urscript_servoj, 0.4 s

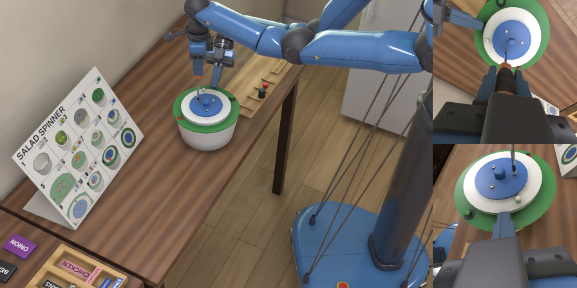R joints 27 20 69 55 -96 -97, 559 -257 132, 26 78 -57, 95 -32 1, 0. L joints -36 63 35 1 -96 -148, 615 -173 281, 1 -2 -100, 6 100 -2, 30. Torso joints 832. Base. Camera 651 1219 1458, -5 -67 -74, -100 6 0
servoj([0.4733, 0.3417, 1.1957, 0.9578, -1.6718, -1.6886]) # right
rq_move(255) # right
servoj([-0.6248, 1.0914, 0.6022, 0.0108, -1.6783, -2.5751]) # left
rq_move(174) # left
set_torso([0.832])
set_base([0.000, 0.000, 0.0000])

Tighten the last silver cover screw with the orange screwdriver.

servoj([0.4701, 0.3435, 1.1818, 0.9486, -1.6627, -1.6930]) # right
rq_move(254) # right
servoj([-0.6235, 1.0950, 0.5967, 0.0100, -1.6653, -1.6568]) # left
rq_move(254) # left
set_base([0.000, 0.000, 0.0002])
